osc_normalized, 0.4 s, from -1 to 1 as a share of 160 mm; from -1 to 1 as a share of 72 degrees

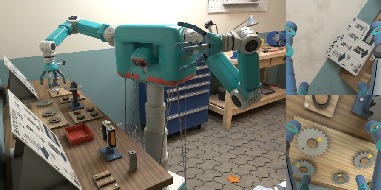R 338 -506 1012, 1 -1 -100, 73 69 0, 118, tips 0 -66 123, 65 0 123, 0 66 123, -66 0 123. L 371 368 1286, 63 -78 -7, -78 -63 -5, 126, tips 0 73 123, 73 0 123, 0 -73 123, -73 0 123. Base. Camera 1057 740 1397, -74 -58 -34, -61 79 -2

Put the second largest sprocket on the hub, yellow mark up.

[0.147, -0.263, -0.282, 0.001, 0.000, -0.144, -0.88, 0.000, 0.000, 0.000, 0.000, 0.000, 0.000, 0.000, 0.000, 0.000, 0.000, 0.000, 0.000, 0.000, 0.000, 0.000, 0.000, 0.000, 0.000, -1.00, 0.000, 0.000, 0.000, 0.000, 0.000, 0.000, 0.000, 0.000, 0.000, 0.000, 0.000, 0.000, 0.000, 0.000, 0.000]
